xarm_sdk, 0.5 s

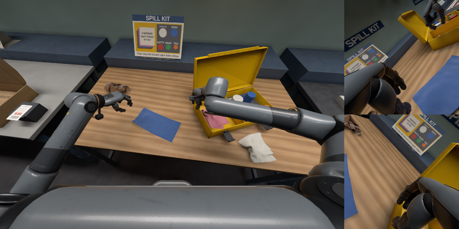R 532 -132 171, -6 -1 -100, 99 15 -6, 27, tips 17 25 124, 25 68 125, 6 69 125, -13 40 67. L 523 256 159, 19 -18 -97, -75 60 -26, 28, tips 17 -25 123, 25 -69 125, 6 -69 125, -13 -40 66. Base. Head 0 55. Camera 122 0 660, 57 0 -82, 0 -100 0
right.set_servo_cartesian([531.6, -131.9, 170.7, -176.7, -0.1, 98.4])
right.set_gripper_position(242)
right.move_thumb(17.1, 24.7, 124.0)
right.move_index(25.5, 68.3, 124.9)
right.move_middle(5.6, 68.8, 124.9)
right.move_ring(-13.1, 40.2, 66.6)
left.set_servo_cartesian([523.3, 255.7, 158.9, -164.9, -1.5, -129.0])
left.set_gripper_position(245)
left.move_thumb(16.9, -24.6, 123.5)
left.move_index(25.5, -68.8, 124.9)
left.move_middle(5.6, -68.7, 124.8)
left.move_ring(-13.1, -40.3, 66.4)
base.move(0.0, 0.0, 0.0)
head.move(0.1, 55.1)

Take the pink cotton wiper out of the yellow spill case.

right.set_servo_cartesian([549.7, -201.1, 179.5, -178.2, -0.2, 103.2])
right.set_gripper_position(245)
right.move_thumb(17.0, 24.8, 124.0)
right.move_index(25.5, 68.2, 124.9)
right.move_middle(5.6, 68.7, 125.0)
right.move_ring(-13.3, 40.1, 65.9)
left.set_servo_cartesian([502.7, 248.8, 178.4, -168.5, -1.3, -114.2])
left.set_gripper_position(244)
left.move_thumb(17.0, -24.6, 123.5)
left.move_index(25.9, -68.7, 124.9)
left.move_middle(5.6, -68.6, 124.8)
left.move_ring(-13.3, -40.9, 66.8)
